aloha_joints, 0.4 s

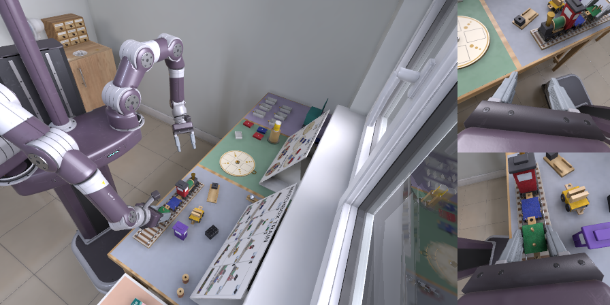R joints -25 29 84 42 -104 -43 -143, 349 113 44, -14 67 -73, 98 21 0, 47. L joints 99 38 43 100 57 42 -2, 153 410 75, 62 -29 -73, -43 -90 0, 64. Torso joints 721. Base. Camera 848 -166 891, -44 59 -68, 74 67 9
[1.730, 0.660, 0.752, 1.753, 0.993, 0.741, -0.036, 0.68, -0.442, 0.506, 1.463, 0.740, -1.814, -0.753, -2.504, 0.50, 0.721, 0.000, 0.000, 0.000]

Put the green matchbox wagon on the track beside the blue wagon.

[1.730, 0.660, 0.752, 1.753, 0.993, 0.741, -0.036, 0.68, -0.440, 0.541, 1.457, 0.718, -1.807, -0.752, -2.516, 0.45, 0.721, 0.000, 0.000, 0.000]
